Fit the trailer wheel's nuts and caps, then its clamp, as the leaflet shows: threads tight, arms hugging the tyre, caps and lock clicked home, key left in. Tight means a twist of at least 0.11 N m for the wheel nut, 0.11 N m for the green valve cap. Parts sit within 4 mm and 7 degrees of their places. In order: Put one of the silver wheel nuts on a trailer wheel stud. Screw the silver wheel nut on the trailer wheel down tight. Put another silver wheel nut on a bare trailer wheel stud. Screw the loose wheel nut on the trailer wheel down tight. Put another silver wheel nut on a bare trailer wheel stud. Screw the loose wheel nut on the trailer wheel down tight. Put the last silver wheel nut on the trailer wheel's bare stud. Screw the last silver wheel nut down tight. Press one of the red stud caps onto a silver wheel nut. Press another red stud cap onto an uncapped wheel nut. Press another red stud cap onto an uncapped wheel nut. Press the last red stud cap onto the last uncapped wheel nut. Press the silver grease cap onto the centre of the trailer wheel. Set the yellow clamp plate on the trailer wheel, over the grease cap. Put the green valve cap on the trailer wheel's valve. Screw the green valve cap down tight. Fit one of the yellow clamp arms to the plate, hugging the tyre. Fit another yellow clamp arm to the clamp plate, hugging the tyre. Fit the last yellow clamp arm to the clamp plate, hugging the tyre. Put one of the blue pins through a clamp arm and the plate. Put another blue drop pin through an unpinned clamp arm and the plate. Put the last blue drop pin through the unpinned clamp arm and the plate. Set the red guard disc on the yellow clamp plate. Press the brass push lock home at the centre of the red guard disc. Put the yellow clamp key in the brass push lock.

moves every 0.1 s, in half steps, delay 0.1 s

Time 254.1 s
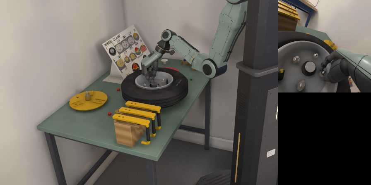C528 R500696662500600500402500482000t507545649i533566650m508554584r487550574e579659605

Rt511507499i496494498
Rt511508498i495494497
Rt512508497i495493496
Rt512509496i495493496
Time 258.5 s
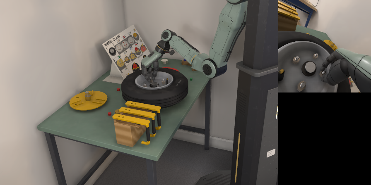C528 R500696662500600500402500482002t513541649i527570650m508554584r487550574e579659605

Rt511512497i498490497
Rt509513496i499490497
Rt504499500i498503500
Rt502496500i498505500
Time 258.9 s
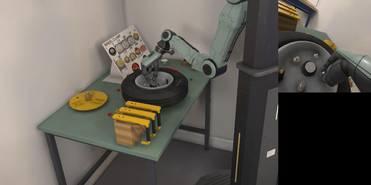C528 R500696662500600500402500482005t521539649i522573650m508554584r487550574e579659605

Rt500496500i500505500
Rt494498500i506502500
Rt487502500i511498500
Rt485506499i514494499
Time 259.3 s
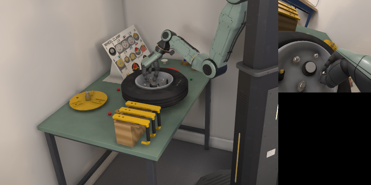C528 R500697662500600500402500482011t520536649i523577650m508554584r487550574e579659605

Rt489508499i509492499
Rt498509499i503492499
Rt505510499i496490498
Rt509511499i494489498
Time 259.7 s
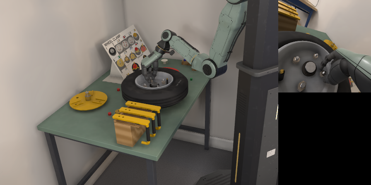C528 R500697662500600500402500482000t506544648i536568649m508554584r487550574e579659605

Rt511508500i496494499
Rt510507499i496495498
Rt511507498i496495497
Rt511508498i495494497
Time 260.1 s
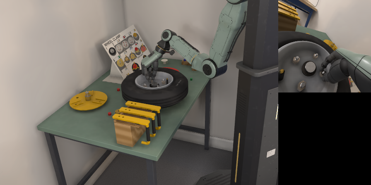C528 R500696662500600500402500482000t509543649i532567650m508554584r487550574e579659605

Rt511509497i495494497
Rt512509497i495493497
Rt512511497i495492497
Ri496491497
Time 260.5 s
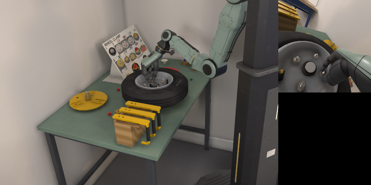C528 R500697662500600500402500482003t514540649i526571650m508554584r487550574e579659605

Rt509513496
Rt504500499i498501500
Rt503497499i499504500
Rt501496500i499505500
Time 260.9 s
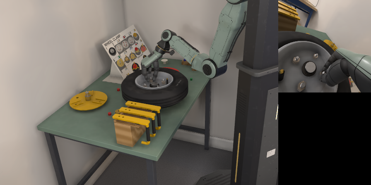C528 R500697662500600500402500482005t520539649i521573650m508554584r487550574e579659605

Rt497497500i503503500
Rt490500500i509500500
Rt486505500i514495500
Rt487508500i512493500
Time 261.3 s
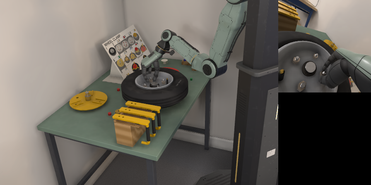C528 R500697662500600500402500482010t514536649i528576651m508554584r487550574e579659605

Rt494509500i505492499
Rt503510499i498491498
Rt509511498i495489497
R500500500t511508499i495492498
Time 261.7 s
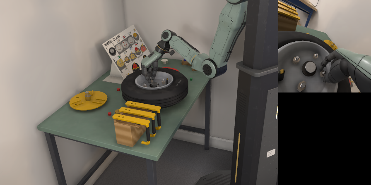C528 R500697662500600500402500482000t506544649i535567650m508554584r487550574e579659605

Ri496494498
Rt510507499
Rt511508498i496494497
Rt512508498i495494497
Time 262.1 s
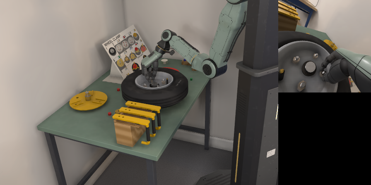C528 R500697662500600500402500482000t509544649i532567650m508554584r487550574e579659605

Rt512509497i494494497
Rt512510496i494492496
Rt512511496i495491496
hold
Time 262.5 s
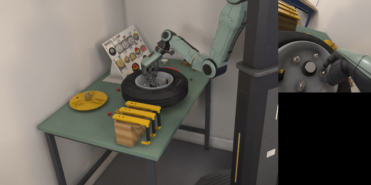C528 R500697662500600500402500482003t514540649i524571650m508554584r487550574e579659605

Rt507500500i498501500
Rt506498500i499504500
Rt505496500i499505500
Rt500498500i500504500
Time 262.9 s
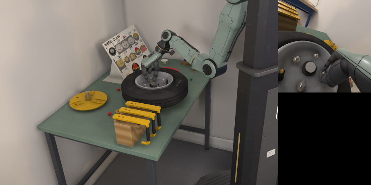C528 R500697662500600500402500482007t520537649i522574650m508554584r487550574e579659605

Rt493500499i506501500
Rt487504500i512497500
Rt485507500i513493500
Rt491508500i509493500
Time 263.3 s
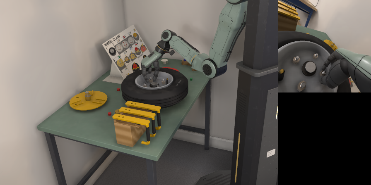C528 R500697662500600500402500482009t514537649i528576650m508554584r487550574e579659605

Rt499509499i501492499
Rt507510499i496490498
Rt510512498i494489497
Rt511508499i496493498
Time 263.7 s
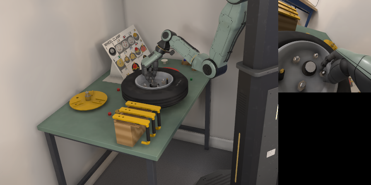C528 R500697662500600500402500482000t507544649i534566650m508554584r487550574e579659605

Ri496494498
Rt511508498i495494497
Rt510509497i495494497
Rt510509497i494494497
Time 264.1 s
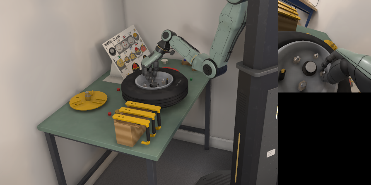C528 R501697661500600500402500482000t511542649i531567650m508554584r487550574e579659605

Rt511510497i495494497
Rt511511496i495493497
Ri496492497
Rt508513496
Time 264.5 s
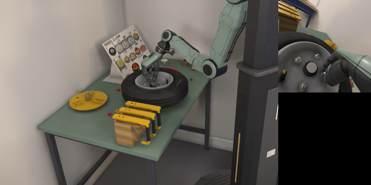C528 R501697660500600499402500481003t517540649i526570650m508554584r487550574e579659604

R498498512t501508497i499494498
Rt497497500i498502500
R500498515t497491501i498508501
Rt497491501i499508500
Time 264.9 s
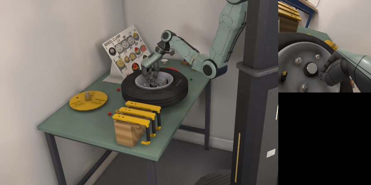C528 R500697660500600500402500482001t526542648i521572650m508554584r487550574e579659605

Rt496495501
R499500498i500502500
Rt498499500
Rt501500500
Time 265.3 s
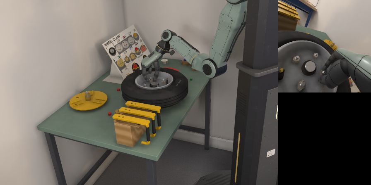C528 R500697662500600500402500482011t522535649i521578650m508554584r487550574e579659605

Rt499500500m500499502r500500501
Rt498500500m500500503r500498505
hold
R500500500500496500500t499499500i499500500m499500502
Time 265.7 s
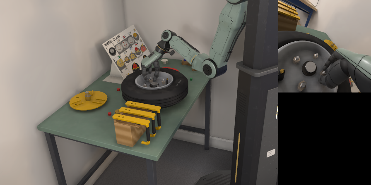C528 R500697662500600500402500482011t521535649i521578650m508554586r487550576e579659605

R498500501500488500500r500500501
R497500503500482500500m500499502
R497500503500480500500
R498498501500482500500
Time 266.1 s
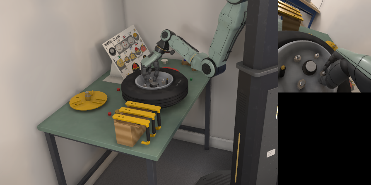C528 R500697662500600500403500474012t520534649i520578650m508553588r487548579e577658607

R500500500500490500500m500499501
R500500500500496500500
Rm500500501
Rt500503500i500498500
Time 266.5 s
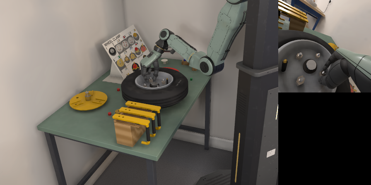C528 R500697662500600500406500466012t520534649i520578650m508552589r487548579e576657609

Rt500505500i501496500
Rt500505500i501495500
Rt499500500i501495500
Rt500499500i500496500
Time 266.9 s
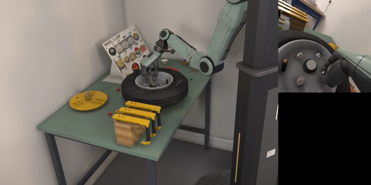C528 R500697662500600500406500466007t520537649i521574650m508553590r487548579e576657609

Rt500503499i500499499
Rt501513497i501491497m500500498r500500498
Rt502522493i503482493m500499496r500500496
R502498499500504500500t503526491i504477491
R500498500500518500500m500500496r500500497
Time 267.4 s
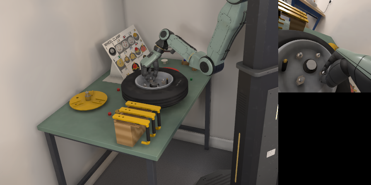C528 R500697662500600500406500466003t519539648i521571649m508552587r487549576e576657609

R500498500500530500500i504477491m500500496r500500497
R500498500500534500500m500500496r500500497
R500498500500534500500m500500496r500501497
R500498500500534500500m500500496r500501497
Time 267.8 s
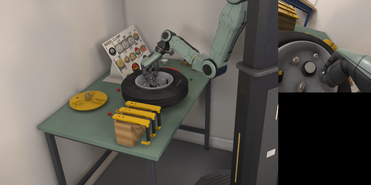C528 R500697662500600499400500490003t516539648i521571649m508552582r487549572e579660603

R501498502502534499500
R501498502503534501500t509525492i504479492m500500497r500501497
R501498502501534502500
R501498502500534500500t512525492m500501498r500501498
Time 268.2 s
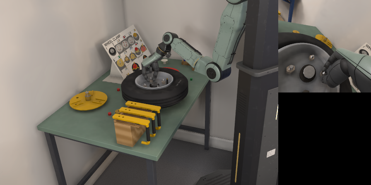C528 R500697662500600500401500513002t513540648i523570649m508552578r487550569e582661599

R501498502502534499500
R501498502502536499500
R500498500500532500500t514525491m500501499r500501499
hold
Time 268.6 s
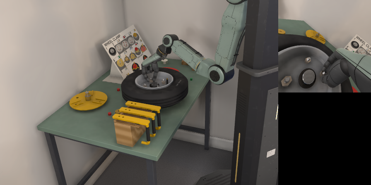C528 R500697662500600500408500540002t512540648i524570649m508554576r486551568e585663593

hold
R501498502502502499500t515523492i501481492
Rt507510498i500491497
Rt499500500i500501500
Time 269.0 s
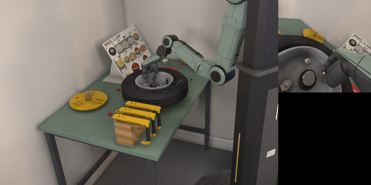C528 R500697662500600500409500542003t512540648i524570649m508554576r486552567e585663592

Rt500499500
hold
Rt501500500i500500499
Rt501499500i500501500
Rt501496500i500503500
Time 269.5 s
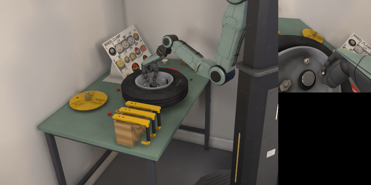C528 R500697662500600500409500542006t511538648i524573650m508554576r486552567e585663592

Rt501495500i500503500
Rt500497500
Rt503499500i498501500m500499506r500498505
Rt505500500i498501500m500499507r500498506
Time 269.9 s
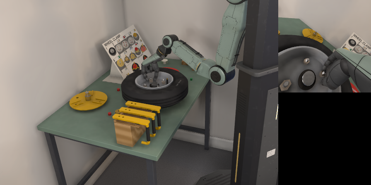C528 R500697662500600500409500542012t512534648i524576650m508554576r486552567e585663592

R500498500t505500500i497501500m500500507r500499506
R500492500t503500501m500500507r500499507
R500486500t502500501i499501501m500500503r500499506
R500480500m499500503
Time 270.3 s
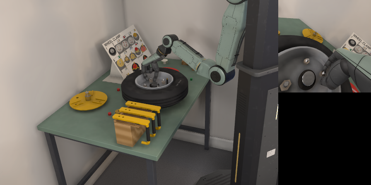C528 R500696662500600500409500542012t518534648i521577650m508553585r487549575e585663593

R500474500m499500502r500500502
R500470500
R500470500t501501500m500500502
R491462504t501498500i499502500
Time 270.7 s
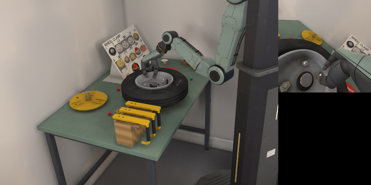C528 R500691662500600500409500542013t519534649i521578651m508553588r487549579e584662594

R477454508
R453458518500502500500
R426474530
R411488536497502499500
